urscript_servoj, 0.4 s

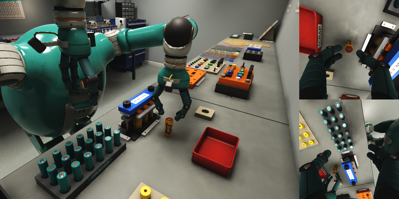R joints 147 82 -79 127 -51 96 94, 342 -172 191, 0 1 -100, -97 26 0, 92, tips 0 -55 146, 12 54 146, -12 54 146. L joints 127 44 -75 90 -76 95 -93, 503 11 91, 0 0 -100, -98 -21 0, 35, tips 0 27 145, 12 -26 147, -12 -25 146. Torso joints 369. Base. Camera 680 -427 383, -44 76 -47, 86 52 4
servoj([2.5740, 1.4326, -1.3776, 2.2122, -0.8914, 1.6752, 1.6360]) # right
rq_move(70) # right
set_thumb([0.000, -0.055, 0.146]) # right
set_index([0.012, 0.054, 0.146]) # right
set_middle([-0.012, 0.054, 0.146]) # right
servoj([2.2220, 0.7601, -1.3086, 1.5682, -1.3304, 1.6522, -1.6207]) # left
rq_move(184) # left
set_thumb([0.000, 0.027, 0.145]) # left
set_index([0.012, -0.026, 0.147]) # left
set_middle([-0.012, -0.025, 0.146]) # left
set_torso([0.369])
set_base([0.000, 0.000, 0.0000])

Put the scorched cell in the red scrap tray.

servoj([2.5744, 1.4316, -1.3785, 2.2112, -0.8917, 1.6751, 1.6375]) # right
rq_move(69) # right
set_thumb([0.000, -0.055, 0.145]) # right
servoj([2.2151, 0.7606, -1.3101, 1.5752, -1.3372, 1.6443, -1.6199]) # left
set_middle([-0.012, -0.026, 0.146]) # left
